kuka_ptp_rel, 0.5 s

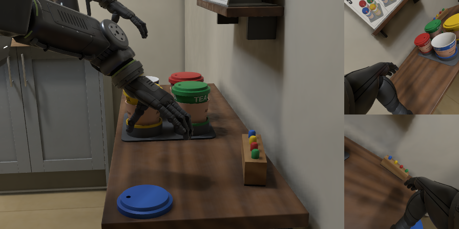R joints 111 65 -126 121 -131 65 -90, 505 -300 87, 1 0 -100, 93 -36 1, 81, tips 13 -21 97, 18 100 98, 3 101 99, -10 101 95, -24 98 78. L joints 121 88 -109 131 80 -65 32, 430 299 201, 0 0 -100, -97 26 0, 81, tips 13 23 96, 18 -102 96, 3 -102 97, -11 -102 95, -23 -97 78. Torso joints 661. Base. Camera 472 -1075 370, 7 95 -30, 100 -8 -1

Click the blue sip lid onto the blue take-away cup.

R: PTP_REL {A1 -7.69, A2 13.97, A3 3.97, A4 -4.54, A5 -3.03, A6 -9.14, A7 -12.90}
L: PTP_REL {A1 -0.19, A2 -0.04, A3 -0.17, A4 -0.05, A5 -0.23, A6 0.25, A7 0.04}
SET_torso({t1 1.4})
